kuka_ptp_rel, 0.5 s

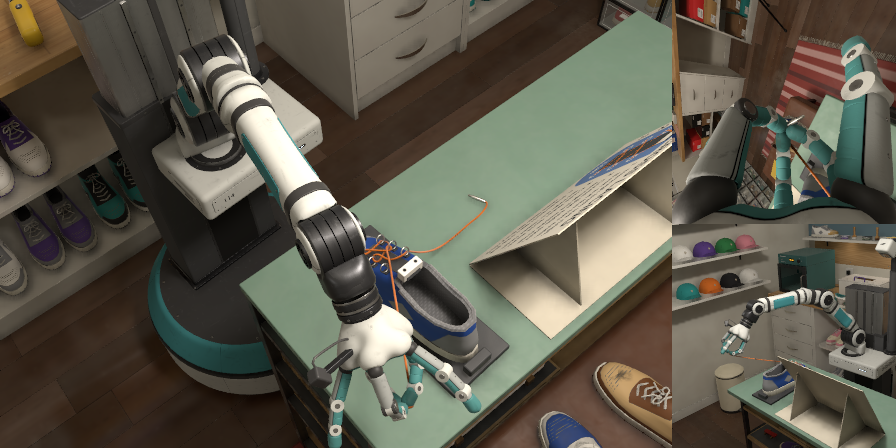R joints 13 32 57 1 49 -153, 832 -181 195, 65 -15 -75, -54 61 -59, 3, tips 0 -8 133, 94 -31 143, 7 8 133, -7 7 133, -93 -30 143. Torso joints 454. Base. Camera 1087 -420 1114, -48 33 -81, 66 75 -8

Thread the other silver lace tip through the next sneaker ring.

PTP_REL {A1 1.52, A2 1.76, A3 4.49, A4 0.03, A5 -1.82, A6 1.01}
GRIP(0.0)
